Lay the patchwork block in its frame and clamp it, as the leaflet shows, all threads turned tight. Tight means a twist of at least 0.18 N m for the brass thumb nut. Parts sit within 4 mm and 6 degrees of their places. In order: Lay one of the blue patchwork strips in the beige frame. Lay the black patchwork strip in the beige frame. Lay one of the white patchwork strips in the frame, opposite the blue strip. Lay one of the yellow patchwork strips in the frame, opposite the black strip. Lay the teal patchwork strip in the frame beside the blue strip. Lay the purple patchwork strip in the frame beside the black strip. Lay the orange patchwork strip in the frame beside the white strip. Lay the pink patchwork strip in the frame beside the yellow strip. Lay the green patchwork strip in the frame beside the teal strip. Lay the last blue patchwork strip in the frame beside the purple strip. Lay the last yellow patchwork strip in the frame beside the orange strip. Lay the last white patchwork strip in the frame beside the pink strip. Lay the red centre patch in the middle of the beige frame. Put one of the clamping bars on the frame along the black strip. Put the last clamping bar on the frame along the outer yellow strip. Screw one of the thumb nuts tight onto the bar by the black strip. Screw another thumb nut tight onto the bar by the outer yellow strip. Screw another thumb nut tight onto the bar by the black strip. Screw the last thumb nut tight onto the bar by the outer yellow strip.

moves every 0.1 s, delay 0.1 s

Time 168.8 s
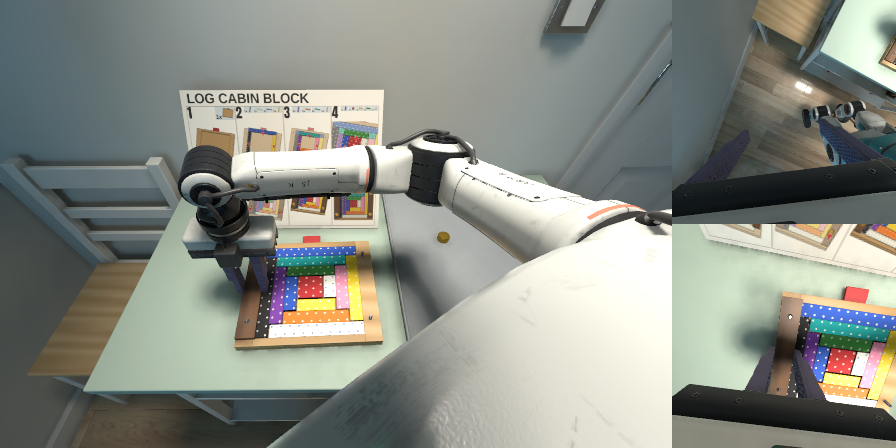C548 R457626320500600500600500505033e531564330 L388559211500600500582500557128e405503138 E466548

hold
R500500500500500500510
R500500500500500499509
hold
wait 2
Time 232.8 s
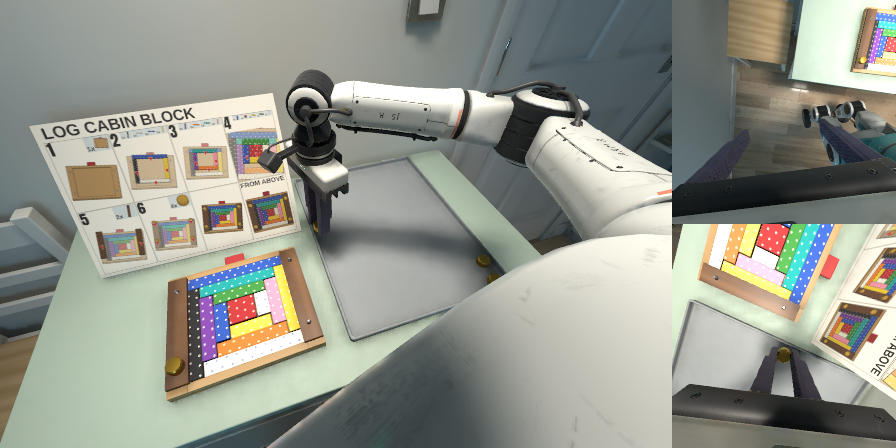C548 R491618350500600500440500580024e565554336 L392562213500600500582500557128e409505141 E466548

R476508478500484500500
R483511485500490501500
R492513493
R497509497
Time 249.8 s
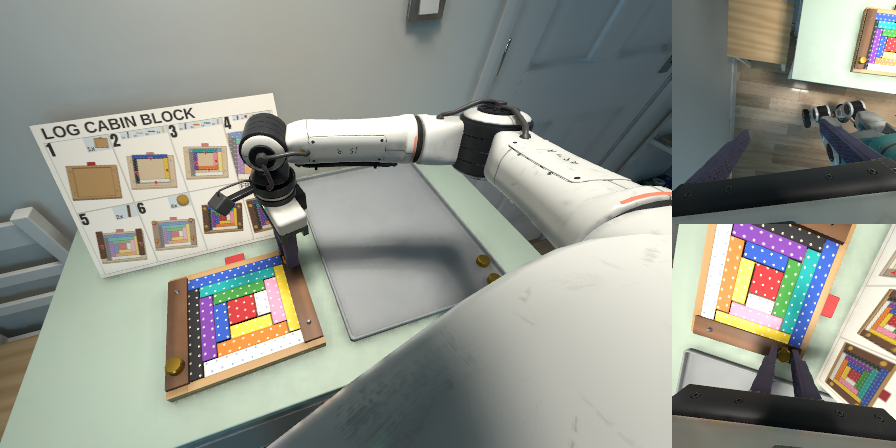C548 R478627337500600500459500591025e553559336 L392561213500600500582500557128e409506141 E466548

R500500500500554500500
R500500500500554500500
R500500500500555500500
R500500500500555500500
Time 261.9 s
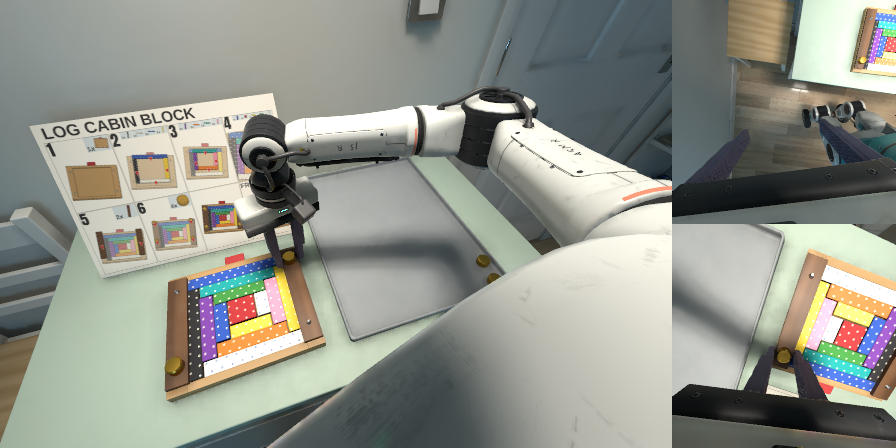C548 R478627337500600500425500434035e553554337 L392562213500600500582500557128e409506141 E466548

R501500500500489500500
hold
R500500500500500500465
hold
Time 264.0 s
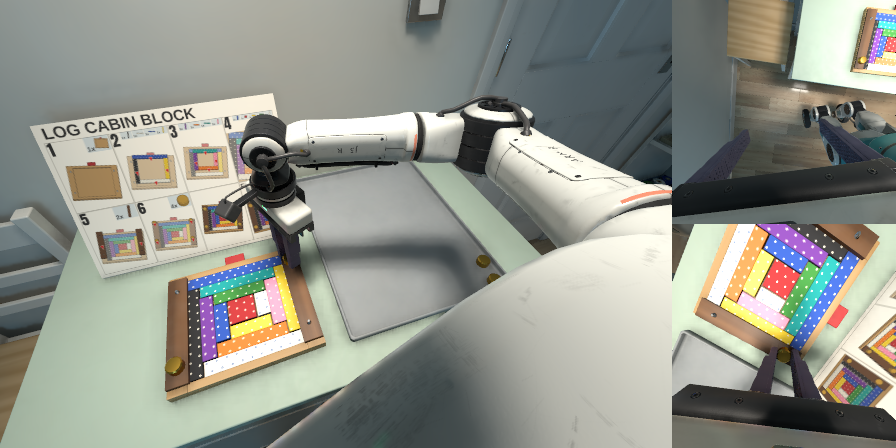C548 R478627337500600500441500581025e553558336 L392562213500600500582500557128e409506141 E466548

R500500500500552500500
R500500500500551500500
R500500500500551500500
R500500500500551500500
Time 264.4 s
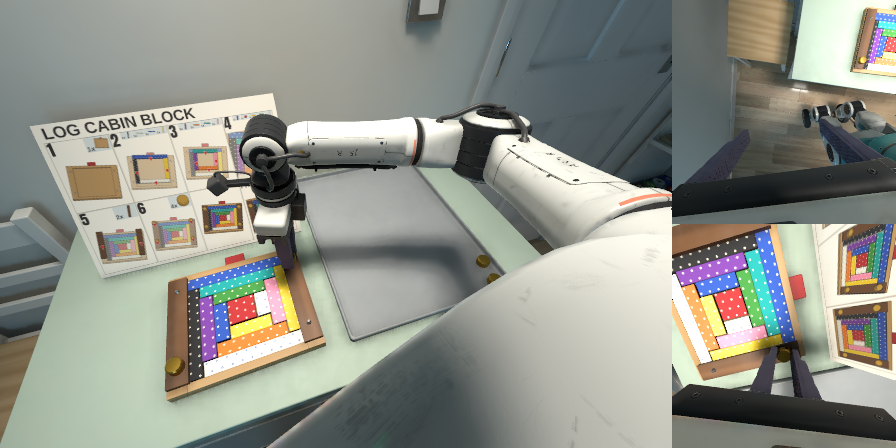C548 R478627337500600500514500599025e553560336 L392562213500600500582500557128e409506141 E466548

R500500500500551500500
R500500500500551500500
R500500500500551500500
R500500500500551500500
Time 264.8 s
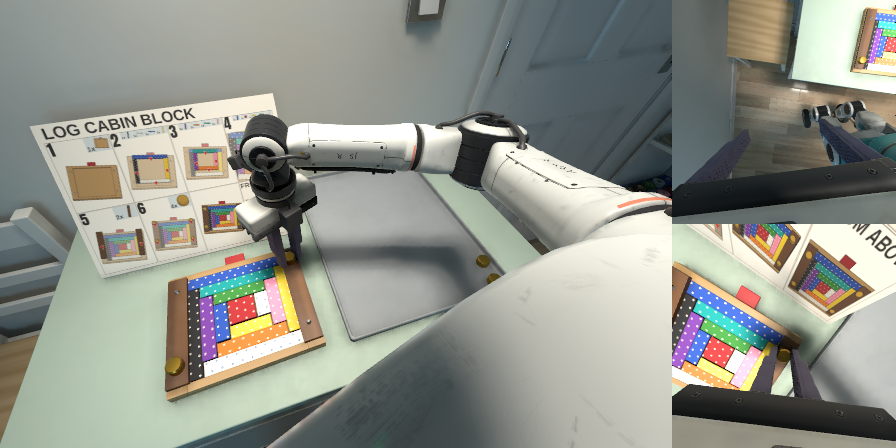C548 R478627337500600500579500561025e553563335 L392562213500600500582500557128e409506141 E466548

R500500500500551500500
R500500500500548500500
R500500500500530500500
R500500500500511500500
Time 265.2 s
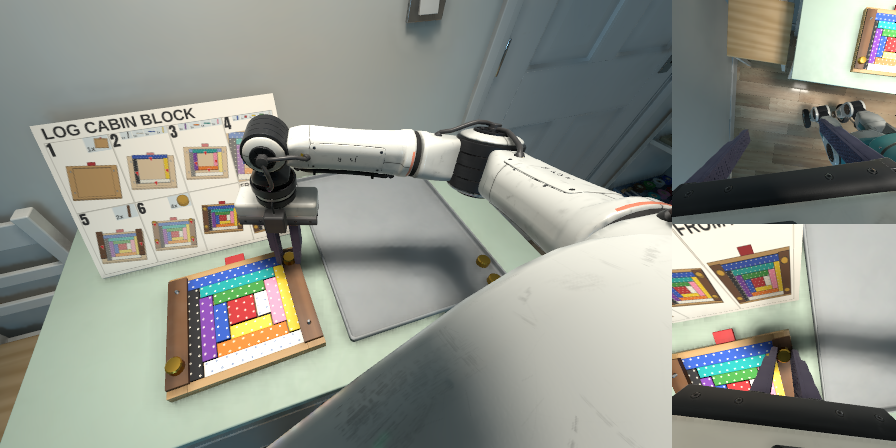C548 R478627337500600500600500491025e553566334 L392562213500600500582500557128e409506141 E466548

hold
hold
hold
R500500500500514500500
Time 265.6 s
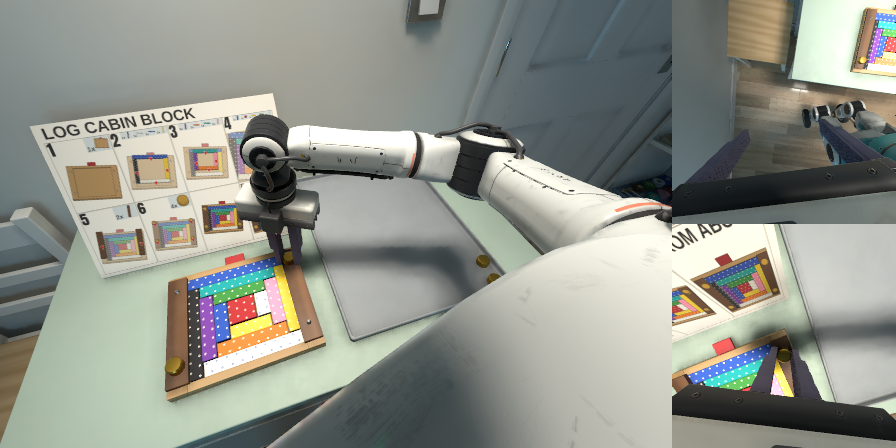C548 R478627337500600500598500482025e553566334 L392562213500600500582500557128e409506141 E466548

R500500500500526500500
R500500500500520500500
hold
hold
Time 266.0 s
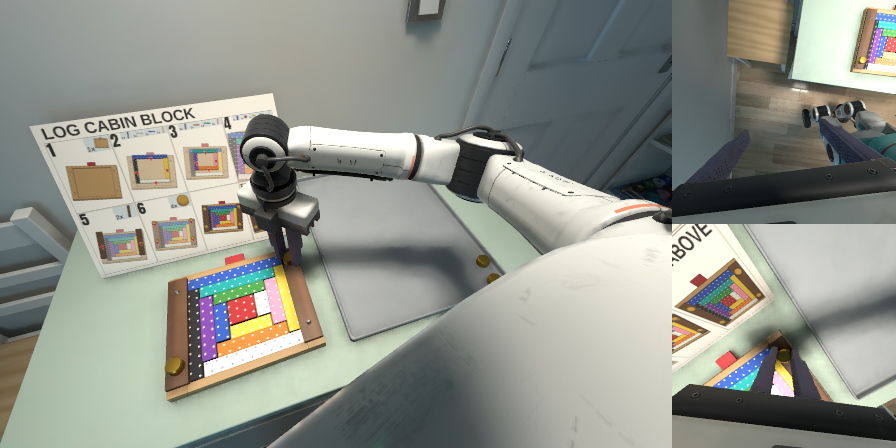C548 R478627337500600500591500458024e553567334 L392562213500600500582500557128e409506141 E466548

R500500500500523500500
R500500500500546500500
R500500500500555500500
R500500500500553500510
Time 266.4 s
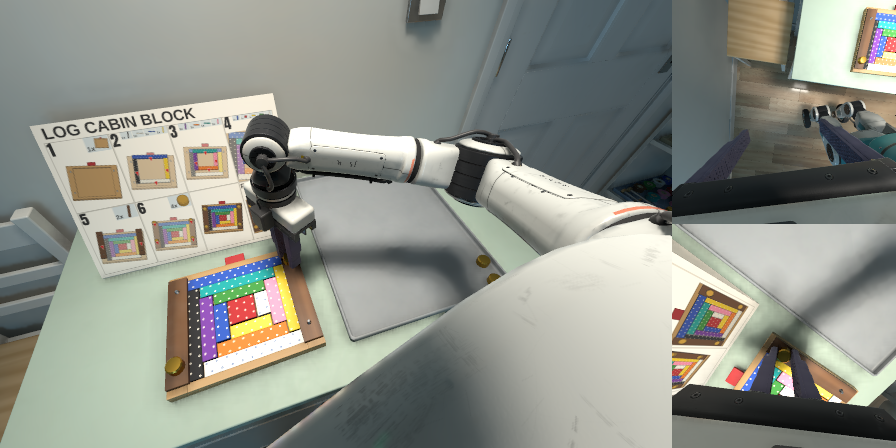C548 R478627337500600500565500424025e553568333 L392562213500600500582500557128e409506141 E466548

R500500500500533500500
R500500500500512500500
hold
hold
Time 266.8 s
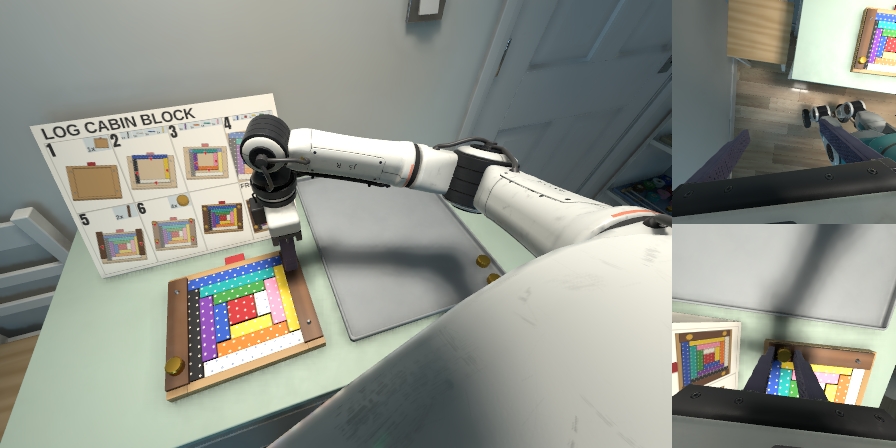C548 R478627337499600500530500405035e552571332 L392562213500600500582500557128e409506141 E466548

hold
R500492500
R502484500500499499500
R508483500500494499500
R514486501500488500500
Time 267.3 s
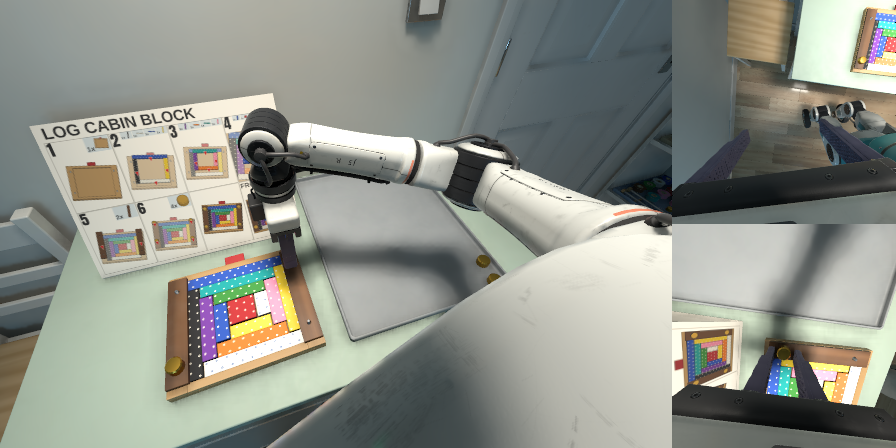C548 R478623336500600500532500405035e553569333 L392562213500600500582500557128e409506141 E466548

R519490501500484500500
R521494501500482500500
R521496500500481500500
R521498500500481500500
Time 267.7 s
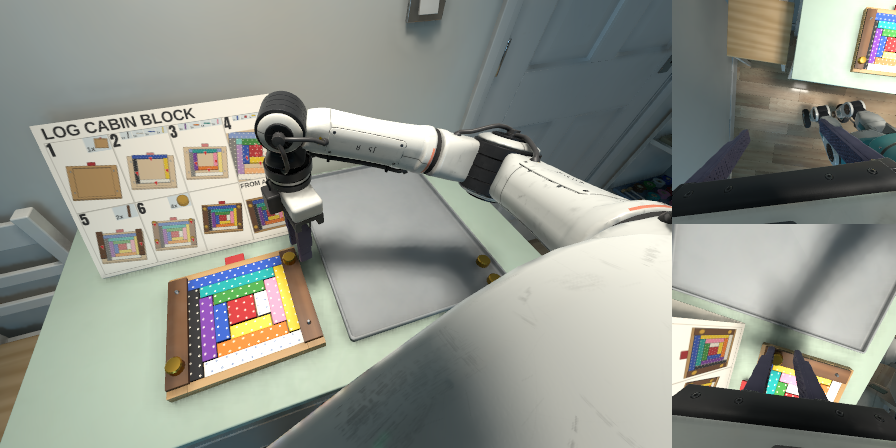C548 R486619337500600500551500414035e559566334 L392562213500600500582500557128e409506141 E466548

R522499500499481500500
R522500501499481499500
R521500501500481499500
R521500500500481500500
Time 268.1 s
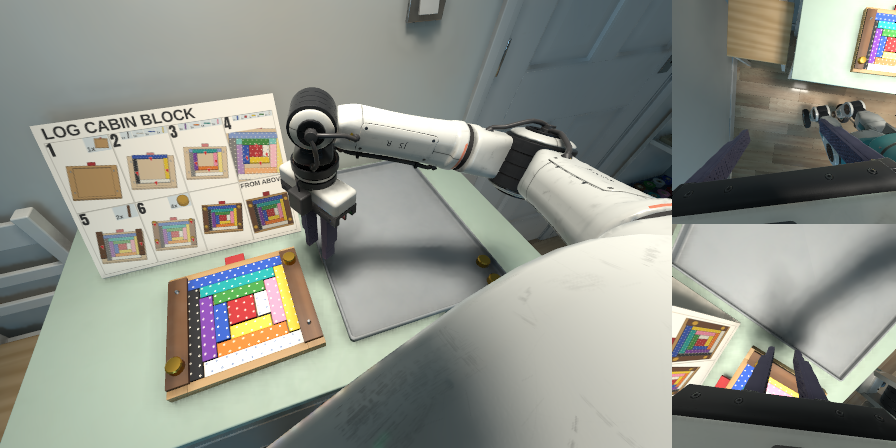C548 R495618337500600500574500432035e569564333 L392562213500600500582500557128e409506141 E466548

R522500500500481500500
R522500501500481500500
R521500501500481500500
R521500501500482500500
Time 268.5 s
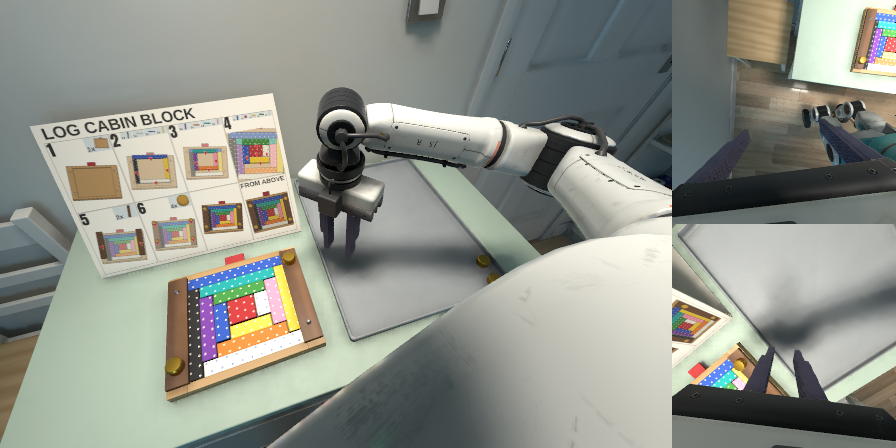C548 R504618337500600500590500456035e579562331 L392562213500600500582500557128e409506141 E466548

R521500501500482500500
R521500500500481500500
R522500500500481499500
R522500501500481499500
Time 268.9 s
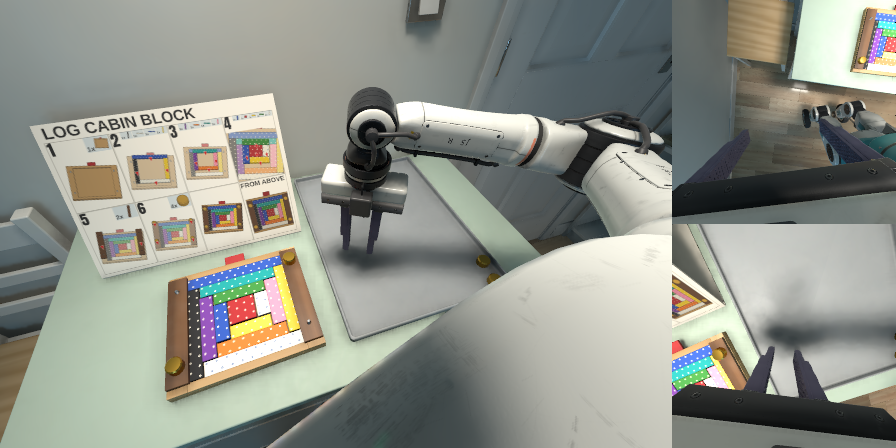C548 R514619338499600500599501484035e588559328 L392562213500600500582500557128e409506141 E466548

R521500501500481500500
R521500501500481500500
R521500500500481500500
R521500500499481500500
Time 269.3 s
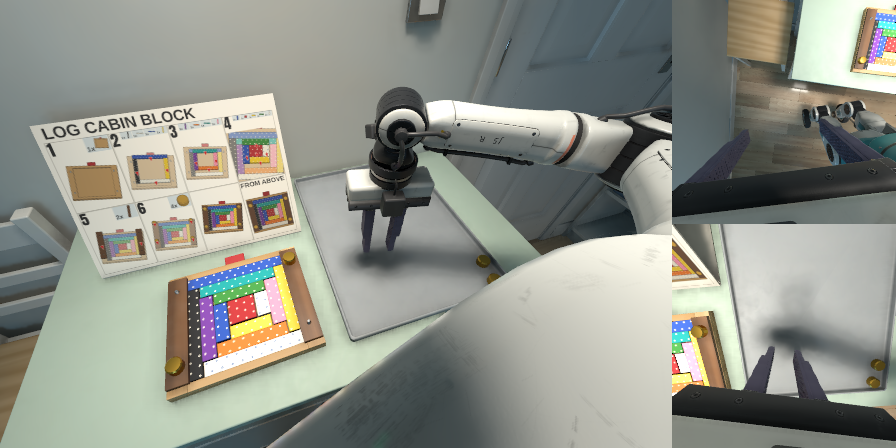C548 R523618338500600501599500512035e597555324 L392562213500600500582500557128e409506141 E466548

R522500501499481499500
R522500501500481499500
R522500500500481500500
R521500500500481500500
